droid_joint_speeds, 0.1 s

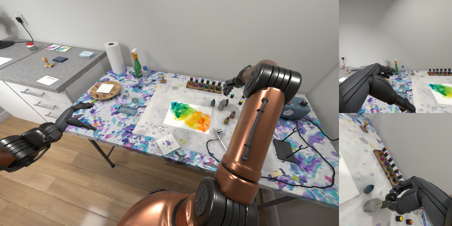R joints 43 34 -13 74 25 25 -46, 444 -645 141, 0 1 -100, 88 -48 0, 17, tips 13 24 105, 20 53 105, 5 53 105, -8 36 47. L joints -18 19 -26 124 102 49 -99, 480 56 284, 7 -79 -60, -92 18 -35, 81, tips 13 10 103, 18 -89 104, 3 -89 105, -11 -90 102. Torso joints 51. Camera 49 -38 678, 58 -32 -75, -48 -88 0

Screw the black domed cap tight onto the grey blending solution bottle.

[0.04, 0.02, 0.04, 0.03, 0.02, -0.05, -0.04, 0.98, 0.000, 0.000, 0.000, 0.000, 0.000, 0.000, 0.000, 0.000, 0.000, 0.000, 0.000, 0.000, 0.00, 0.00, 0.00, 0.00, 0.00, 0.00, 0.00, 0.00, 0.000, 0.000, 0.000, 0.000, 0.000, 0.000, 0.000, 0.000, 0.000, 0.000, 0.000, 0.000, 0.000]
